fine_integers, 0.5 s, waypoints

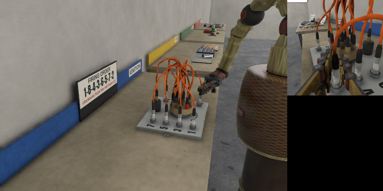R 309 -267 114, 63 76 -12, 77 -64 0, 13. Base. Camera 669 968 572, -3 -93 -37, -100 3 1
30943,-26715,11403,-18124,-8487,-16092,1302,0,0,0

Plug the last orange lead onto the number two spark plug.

30987,-26719,11525,-18358,-8623,-15912,0,1,1,-1
